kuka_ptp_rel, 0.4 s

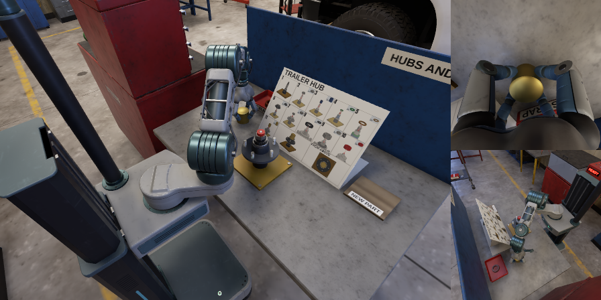R joints 32 -74 46 75 0 58 21, 555 232 41, 0 0 -100, 93 36 0, 53, tips 0 -35 156, 36 0 156, 0 37 157, -36 0 157. Torso joints 554. Base. Camera -17 -520 742, 37 61 -70, 81 -58 -8

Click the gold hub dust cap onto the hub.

PTP_REL {A1 -1.19, A2 1.32, A3 -4.41, A4 -0.83, A5 -0.03, A6 5.24, A7 -0.10}
GRIP(37.9)
